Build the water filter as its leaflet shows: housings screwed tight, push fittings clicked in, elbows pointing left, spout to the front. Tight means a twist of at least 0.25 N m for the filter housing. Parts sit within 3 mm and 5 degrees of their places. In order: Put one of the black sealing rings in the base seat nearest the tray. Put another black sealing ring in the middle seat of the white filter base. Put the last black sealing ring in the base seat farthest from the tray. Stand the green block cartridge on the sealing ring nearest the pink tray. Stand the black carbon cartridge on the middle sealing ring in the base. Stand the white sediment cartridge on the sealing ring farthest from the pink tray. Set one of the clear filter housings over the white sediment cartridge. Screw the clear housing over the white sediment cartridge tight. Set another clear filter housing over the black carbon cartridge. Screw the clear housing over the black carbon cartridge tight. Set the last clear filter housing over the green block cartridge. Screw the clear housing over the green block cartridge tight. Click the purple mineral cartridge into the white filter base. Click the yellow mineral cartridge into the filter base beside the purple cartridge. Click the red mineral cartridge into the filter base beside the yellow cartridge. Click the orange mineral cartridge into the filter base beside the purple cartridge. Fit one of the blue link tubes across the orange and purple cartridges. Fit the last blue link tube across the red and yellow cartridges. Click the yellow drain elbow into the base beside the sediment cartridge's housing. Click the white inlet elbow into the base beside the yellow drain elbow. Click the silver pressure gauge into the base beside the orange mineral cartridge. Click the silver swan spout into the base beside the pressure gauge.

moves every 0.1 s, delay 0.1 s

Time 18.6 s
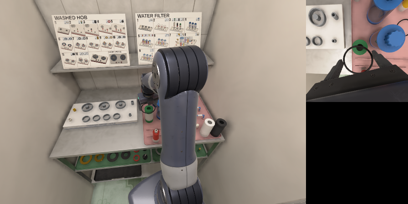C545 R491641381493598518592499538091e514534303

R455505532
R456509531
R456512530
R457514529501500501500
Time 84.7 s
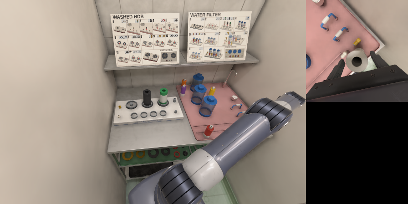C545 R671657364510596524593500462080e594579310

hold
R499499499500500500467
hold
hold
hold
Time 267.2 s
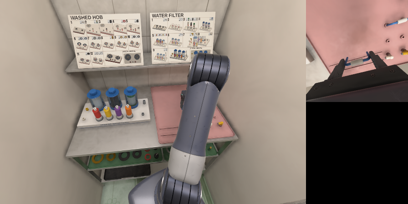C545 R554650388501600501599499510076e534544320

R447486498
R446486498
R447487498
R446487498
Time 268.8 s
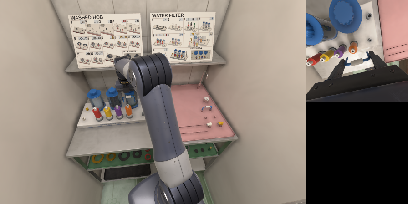C545 R461632387500600501599500511076e498545316

R480513499
R492512499
R499507500
hold
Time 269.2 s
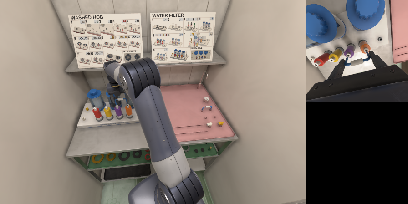C545 R451637387500600501599500511076e492549319

hold
hold
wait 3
R503499499
hold
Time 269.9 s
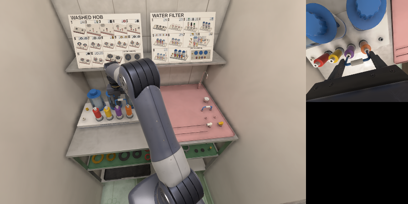C545 R451638387500600501599500511076e492549319

hold
hold
R501505499
R501510499
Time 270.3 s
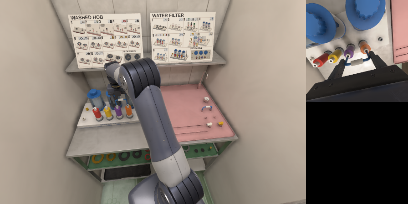C545 R452638387500600502599500511076e492548319

R501512500
R501512500500500501500
R501511499
R501508499
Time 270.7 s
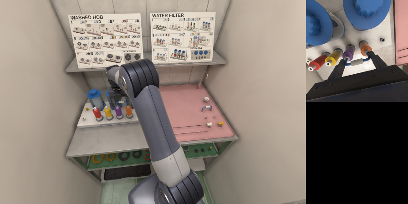C545 R452644387499600501599500511076e492550320

R501504499
hold
hold
R501502499500500500518
hold
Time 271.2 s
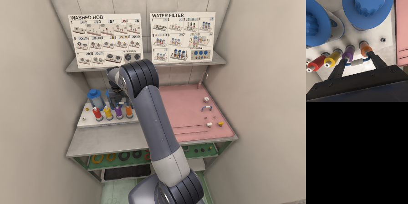C545 R452645387499600501599500511076e491550321

R501500500
hold
hold
hold
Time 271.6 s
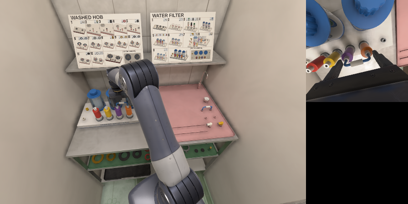C545 R452645387500600501599500511094e491550321

R501491499
R501483499
R501480499500500500505
R501480499
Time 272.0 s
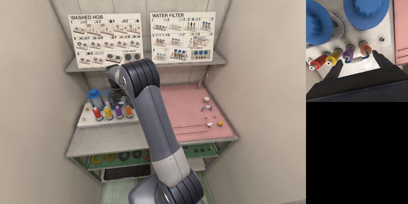C545 R452641387499600501599500511094e492549320

R504477500
R510475501500500500497
R524477503
R539483504
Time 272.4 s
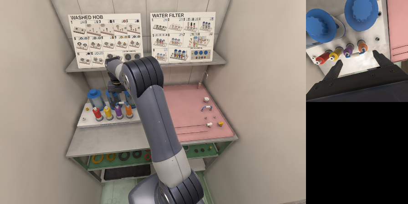C545 R455631387500600501599500511096e494547317

R549491506
R553497507
R554503507
R553506506
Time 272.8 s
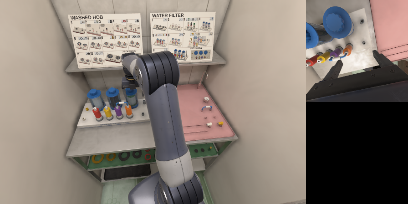C545 R476628390499600501599501511096e504542315

R554509507
R553510507
R552511507
R553511507
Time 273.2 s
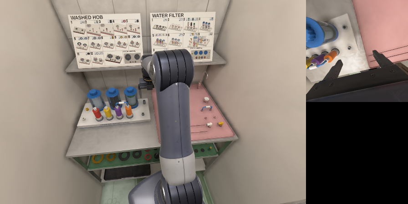C545 R499632393499600501599500511096e513541316

R552511507
R552511507
R553511506
R553510507
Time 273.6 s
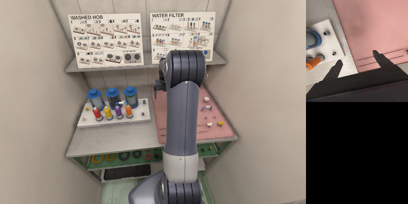C545 R522637396499600501599500511096e521542319

R553511507
R552511507
R551511506
R551511507
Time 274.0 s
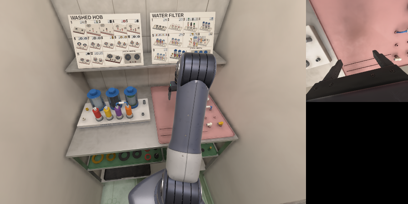C545 R545642399500600501599500511096e531546323

R552512507500501499500
R552513507
R551513507500500500500
R551513506
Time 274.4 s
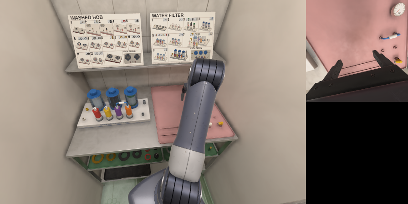C545 R571649403500600501599500510096e545555330

R552513506
R551514507
R549516507
R547518506
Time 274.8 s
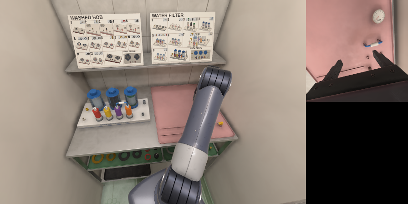C545 R591654406500600501599500511096e554564334

R538520504
R528520503
R516517502
R507513500
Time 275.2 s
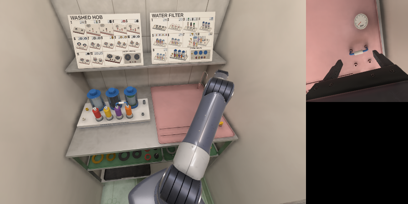C545 R606663407500600501599500510096e564577338

R501507500
hold
hold
hold
hold
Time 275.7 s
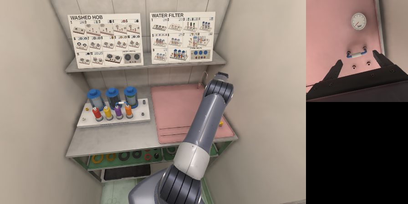C545 R607666408500600501599500510096e565580339

hold
hold
R498499499
hold
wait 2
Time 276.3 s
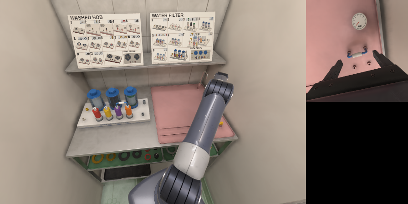C545 R607666408500600501599500510096e565580339

R499507499
R499515499
R500520499
R500520500
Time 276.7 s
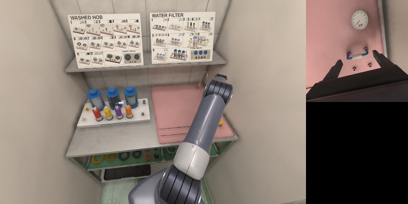C545 R607671408500600501599500510096e565581340

R500516499
R500510500
hold
R499501499
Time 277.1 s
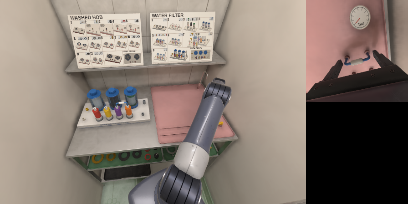C545 R607677408500600501599500510096e566585341

hold
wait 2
R500499499500500500471
hold
hold
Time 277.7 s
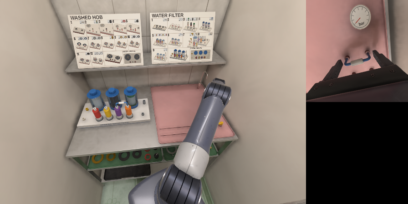C545 R607677408500600501599500510092e566585341

hold
hold
hold
hold
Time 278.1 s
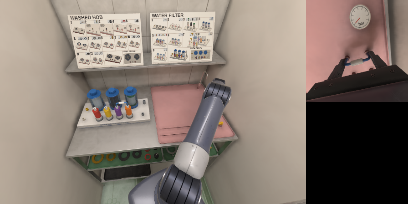C545 R607677408500600501599500510076e566585341

hold
R499488499
R497477499
R488470498
R477469497
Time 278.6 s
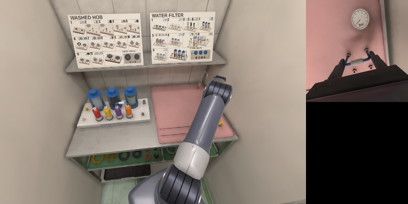C545 R605669408500600501599500511076e564579340

R465471495
R455475493
R450479493
R450482493
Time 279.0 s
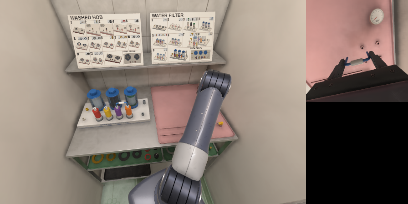C545 R589659406500600501599499510076e557568337

R449483493
R449483493500500500500
R450484493
R450484493
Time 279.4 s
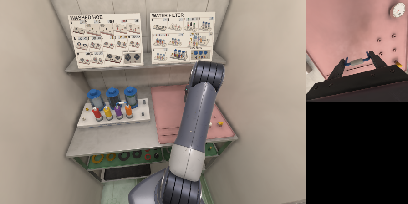C545 R567652403501600501599499510076e545556332

R450484494
R449484494
R449484493
R450485493
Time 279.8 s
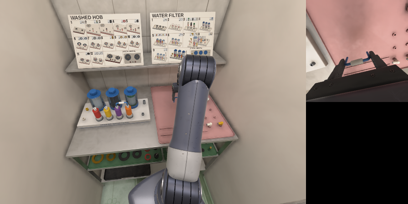C545 R545646401501600501599499510076e533549327

R450484493
R450485493
R450485494501500501500
R450485494
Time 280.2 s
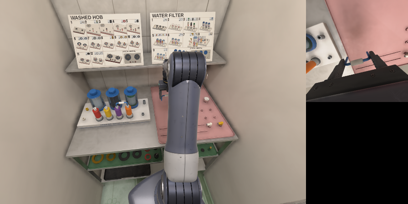C545 R522639398500600501599499510076e524544322

R449485494
R449485494
R450485494
R450485494
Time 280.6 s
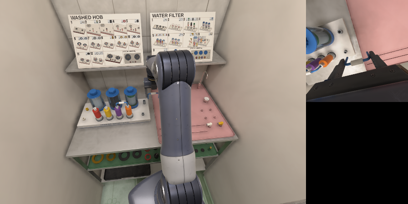C545 R497632396500600502599500510076e513542318

R450486494
R450487494
R449488493
R448489493
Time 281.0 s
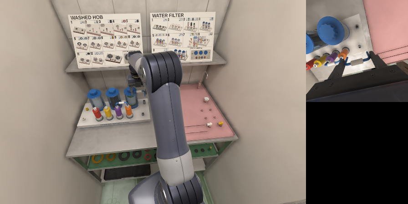C545 R474626393500600502599500510076e504543317

R449491493501499500500
R448493492
R448496491
R449499491
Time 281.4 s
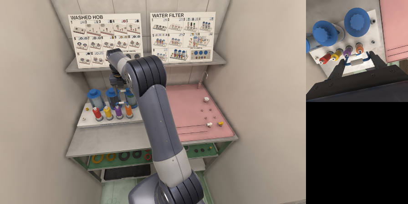C545 R451623390500600503599499511076e493548318

R450503490
R450507489
R452513488499500501500
R457517489
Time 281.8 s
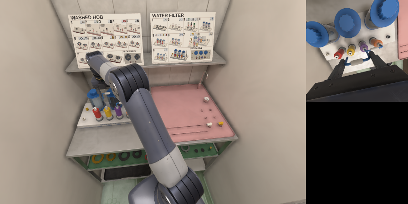C545 R429627386500600502599500511076e481556320

R466520490
R475521492
R486518495
R495513498
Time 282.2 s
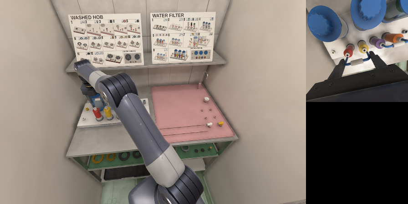C545 R417636383500600502599500511076e474562321

R500507499
hold
hold
hold
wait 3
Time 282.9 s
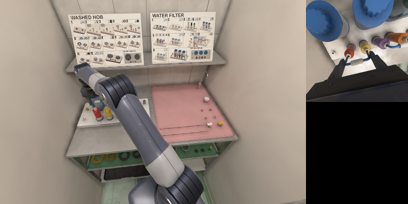C545 R416638383499600501599500511076e473563321

R503499500
hold
hold
hold
R501504499
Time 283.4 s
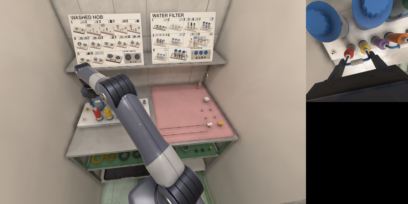C545 R417638383499600501599500511076e474563321

R502509498
R502512498
R501511499
R501510500
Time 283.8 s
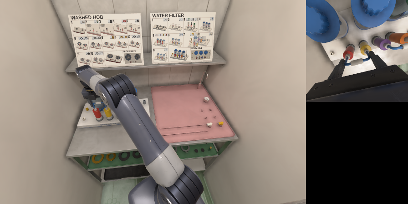C545 R417641383499600501599500511076e473563322

R501508500
hold
R502501499
hold
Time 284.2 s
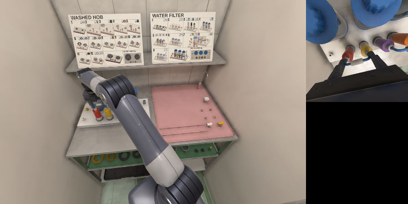C545 R417644383499600502599500511076e473564322

hold
R502501499499500500518
hold
hold
hold
